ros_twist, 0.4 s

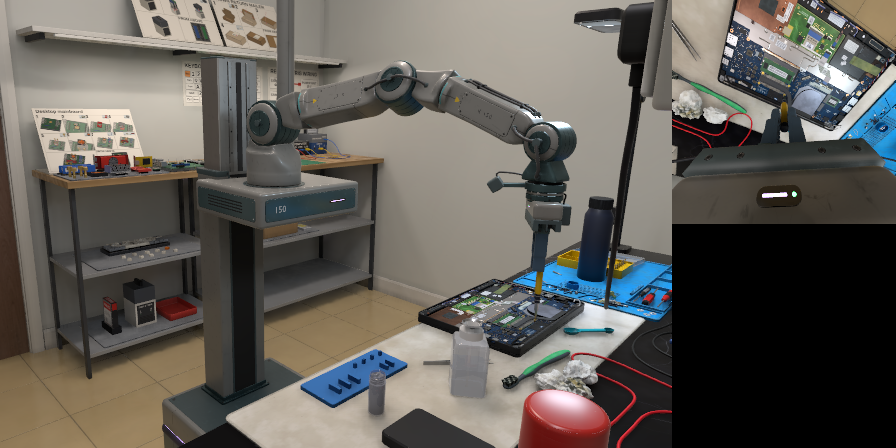R 768 65 130, 2 0 -100, -53 85 -1, 10. Base. Camera 1150 -848 409, -69 69 -23, 70 71 2

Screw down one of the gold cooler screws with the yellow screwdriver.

twist: {linear: {x: -0.004, y: 0.008, z: -0.003}, angular: {x: 0.04, y: 0.01, z: -2.02}}
gripper: {position: 0.000}
cmd_vel: {linear: {x: 0.000, y: 0.000}, angular: {z: 0.000}}
